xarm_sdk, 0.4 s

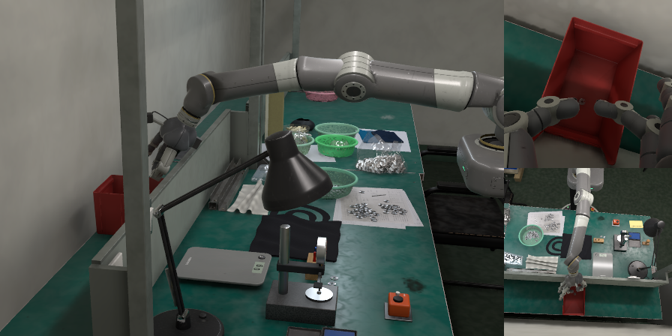R 974 14 165, 51 8 -86, 27 -96 8, 18, tips 0 -23 158, 30 102 173, 0 18 161, -30 101 173. Camera 423 1711 779, 15 -94 -32, -99 -17 2
arm.set_servo_cartesian([973.8, 13.7, 164.9, 174.9, -30.7, 18.5])
arm.set_gripper_position(101)
arm.move_thumb(0.0, -23.4, 157.9)
arm.move_index(30.3, 102.1, 173.2)
arm.move_middle(0.0, 18.0, 160.5)
arm.move_ring(-30.3, 101.2, 173.2)

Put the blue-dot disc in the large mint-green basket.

arm.set_servo_cartesian([974.0, 13.7, 168.7, 174.9, -30.7, 18.5])
arm.set_gripper_position(129)
arm.move_thumb(0.0, -24.2, 157.8)
arm.move_index(30.3, 123.9, 157.8)
arm.move_middle(0.0, 22.0, 160.5)
arm.move_ring(-30.3, 123.2, 157.8)
